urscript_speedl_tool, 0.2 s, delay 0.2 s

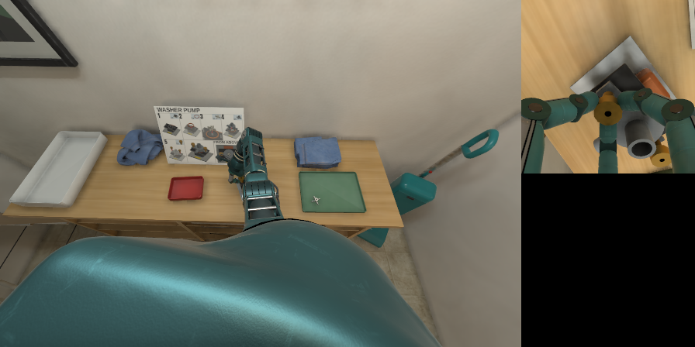R -88 779 423, 0 100 0, 77 0 63, 22, tips 0 -20 151, 17 10 151, -16 9 151. Base. Camera 885, 0 87 50, 100 0 0

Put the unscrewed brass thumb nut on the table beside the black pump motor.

speedl(in_tool([0.003, -0.025, -0.114, 0.00, 0.00, 0.18]), a=5)
rq_move(244)
set_thumb([0.000, 0.000, 0.000])
set_index([0.000, 0.000, 0.000])
set_middle([0.000, 0.000, 0.000])
set_base([0.000, 0.000, 0.00])
